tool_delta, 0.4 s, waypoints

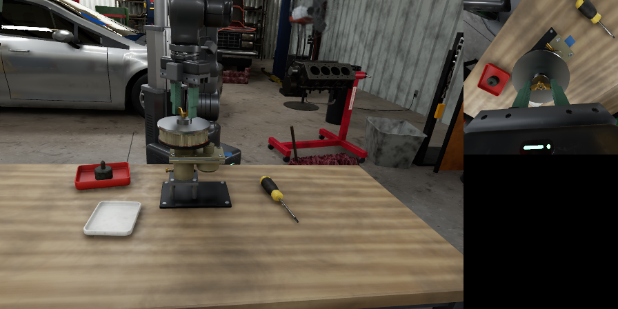R -100 206 743, 0 100 0, 85 0 -53, 39. Base. Camera 439, 3 39 92, 100 -7 0

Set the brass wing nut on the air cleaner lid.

R500500500500500554490 B500500500
